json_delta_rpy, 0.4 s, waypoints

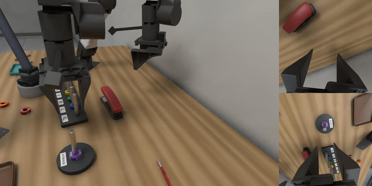R 306 -201 132, -2 3 -100, -78 -63 0, 50. L 386 113 142, 7 5 -100, 4 100 5, 75. Camera 528 -489 372, -18 85 -50, 97 25 6

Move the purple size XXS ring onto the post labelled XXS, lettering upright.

{"right": {"position": {"x": 20.9, "y": -34.4, "z": 1.4}, "rotation": {"roll": 0.2, "pitch": 0.2, "yaw": -0.6}}, "left": {"position": {"x": -0.3, "y": -0.5, "z": 0.2}, "rotation": {"roll": 0.0, "pitch": 0.1, "yaw": 0.0}}}
